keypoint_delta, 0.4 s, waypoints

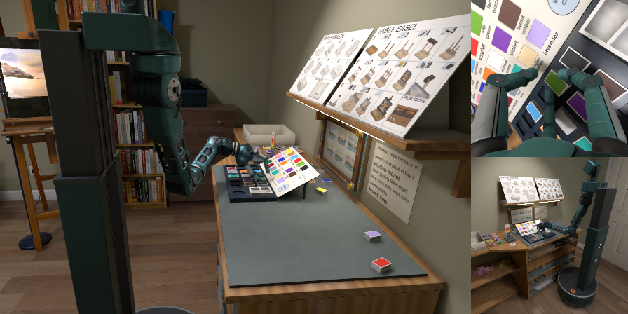R 127 485 1183, 64 76 2, -76 64 -13, 36, tips 0 -30 152, 21 12 154, -22 13 154. Base. Camera 1361, 1 32 95, 100 -3 0

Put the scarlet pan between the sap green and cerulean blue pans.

R502479479505493517497499543t500500500i503502499m499501499 B500500500
